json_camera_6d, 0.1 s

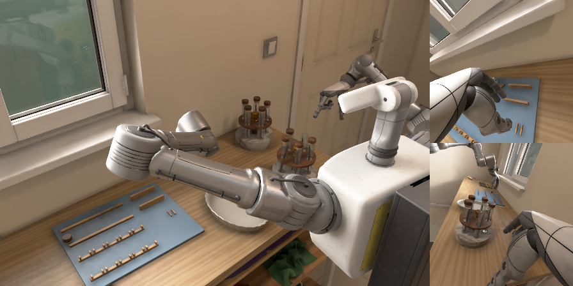R 465 -110 1601, -11 97 20, -97 -6 -23, 73, tips 9 -10 133, 16 112 134, 7 47 80, -11 43 71. L -158 104 1321, 4 83 55, 98 6 -17, 43, tips 14 -21 134, 25 -80 135, 7 -80 136, -11 -44 71. Base. Camera 1799, -1 -84 -54
{"right": {"position": [0.465, -0.110, 1.601], "rotation": [0.215, 0.224, -0.950, -0.970, -0.061, -0.234], "gripper": 0.073, "thumb": [0.009, -0.010, 0.133], "index": [0.016, 0.112, 0.134], "middle": [0.007, 0.047, 0.080], "ring": [-0.011, 0.043, 0.071]}, "left": {"position": [-0.158, 0.104, 1.321], "rotation": [0.171, -0.548, 0.819, 0.984, 0.059, -0.166], "gripper": 0.043, "thumb": [0.014, -0.021, 0.134], "index": [0.025, -0.080, 0.135], "middle": [0.007, -0.080, 0.136], "ring": [-0.011, -0.044, 0.071]}, "base": [0.000, 0.000, 0.000]}

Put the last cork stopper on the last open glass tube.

{"right": {"position": [0.465, -0.110, 1.601], "rotation": [0.216, 0.224, -0.950, -0.970, -0.061, -0.234], "gripper": 0.073, "thumb": [0.008, -0.010, 0.133], "index": [0.016, 0.112, 0.134], "middle": [0.007, 0.046, 0.079], "ring": [-0.011, 0.043, 0.071]}, "left": {"position": [-0.222, 0.130, 1.304], "rotation": [0.032, -0.553, 0.833, 0.999, -0.005, -0.042], "gripper": 0.043, "thumb": [0.014, -0.021, 0.134], "index": [0.025, -0.080, 0.135], "middle": [0.007, -0.080, 0.136], "ring": [-0.011, -0.044, 0.072]}, "base": [0.000, 0.000, 0.000]}
